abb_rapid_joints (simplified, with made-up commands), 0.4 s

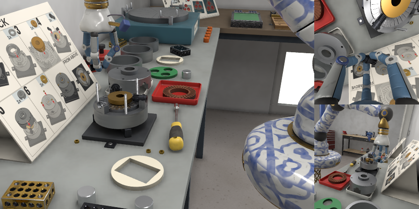R joints 20 41 18 67 -12 73 -41, 620 -92 129, 1 0 -100, 78 63 1, 14, tips 0 -12 146, 14 8 147, -15 8 146. Torso joints 450. Base. Camera 264 733 426, 21 -88 -42, -97 -24 0
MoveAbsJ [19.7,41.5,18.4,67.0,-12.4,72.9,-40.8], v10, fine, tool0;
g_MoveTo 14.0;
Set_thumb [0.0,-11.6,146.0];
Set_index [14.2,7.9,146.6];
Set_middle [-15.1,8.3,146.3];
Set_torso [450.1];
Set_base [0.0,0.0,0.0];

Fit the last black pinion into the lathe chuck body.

MoveAbsJ [11.9,35.3,12.0,72.3,-6.6,73.2,8.3], v150, fine, tool0;
g_MoveTo 0.3;
Set_thumb [0.0,-3.0,141.7];
Set_index [-1.0,-0.3,138.2];
Set_middle [-0.3,0.4,138.7];
Set_base [0.0,0.1,0.0];
